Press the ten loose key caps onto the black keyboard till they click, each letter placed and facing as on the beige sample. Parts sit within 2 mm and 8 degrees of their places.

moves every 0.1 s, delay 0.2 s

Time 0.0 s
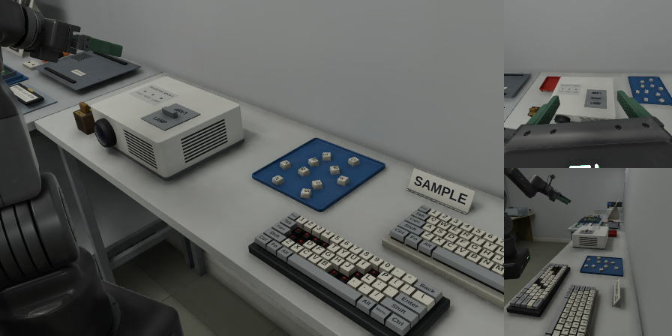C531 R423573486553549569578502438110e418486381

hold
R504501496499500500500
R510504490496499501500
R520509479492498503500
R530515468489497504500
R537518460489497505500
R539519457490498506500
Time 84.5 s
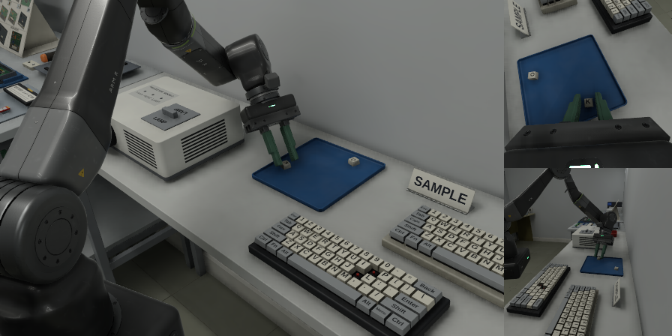C531 R506641479525581447409500458026e453529457

hold
R499494499
R499483499502500499500
R500476497504499499500
R501476493504495500500
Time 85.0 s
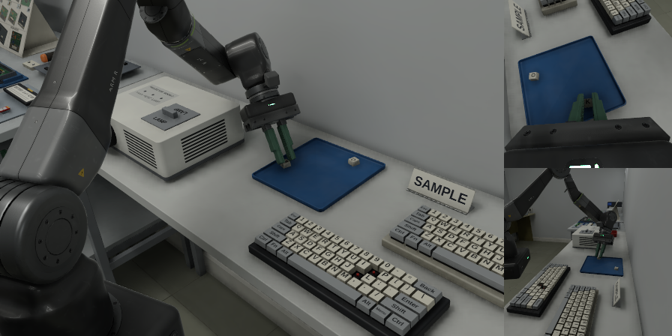C531 R506637479525582448409501458014e452526455

R505480481503486502500
R509485467502475505500
R511489455502466508500
R512494448501460509500
R512498445501459509500
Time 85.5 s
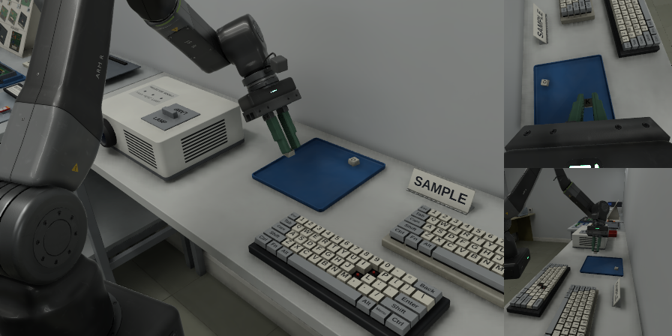C531 R510628466534586463430498429014e450510439

R512500446502460508500
R512500446503461505500
R511499446503463503500
R510499446503466501500
R510499446504468498500
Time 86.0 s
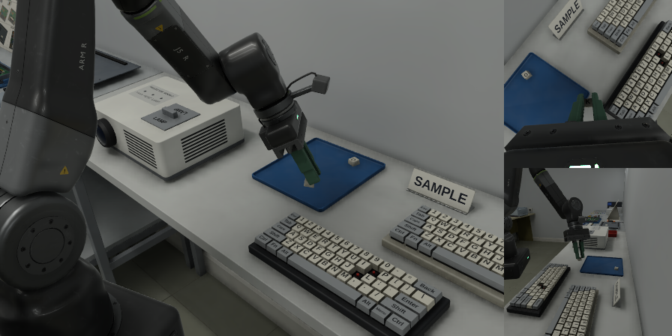C531 R518628436539592495498495400014e453497413

R509500448505471496500
R508501450505475495500
R509501451505478493500
R509503451505480490500
R508504454504482489500
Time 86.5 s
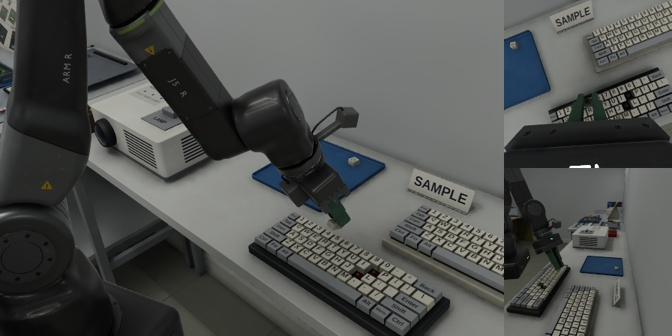C531 R524628408540588524549502413014e461495390

R505505465503487492500
R503505479502493495500
R501503492501497498500
hold
hold
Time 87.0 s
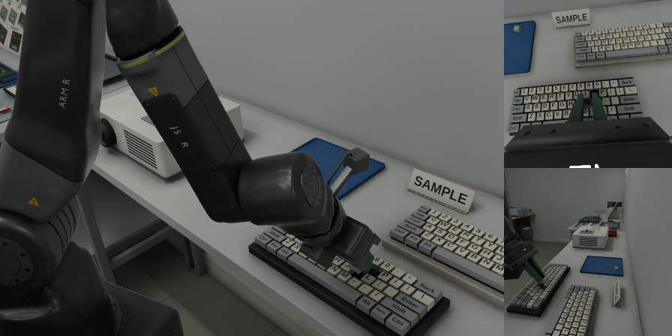C531 R527631392544581539566500425014e470499376

R500500500
R500501500
R499506502
R499509503
R499509503
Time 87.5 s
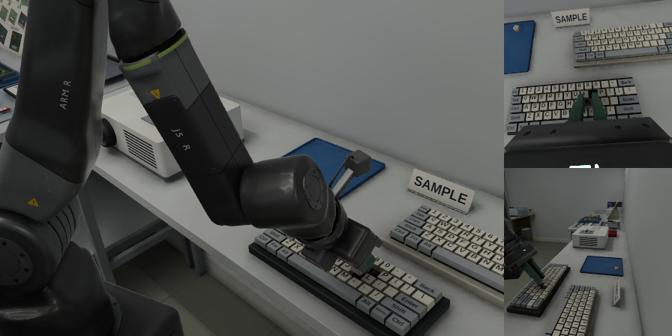C531 R528632392544581539566500425014e472500377

R499506501
hold
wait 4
R499500502
hold
hold
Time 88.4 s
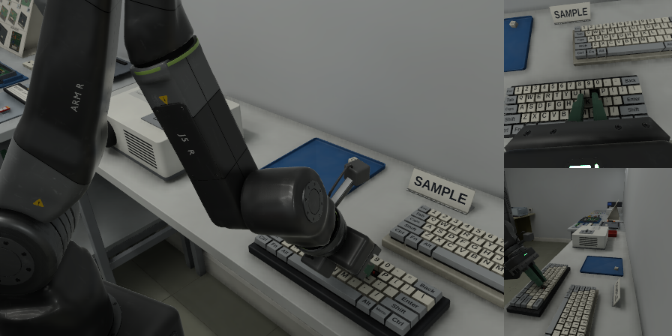C531 R528635393544581539566500425014e475501378

R499500501500500500512
hold
hold
hold
hold
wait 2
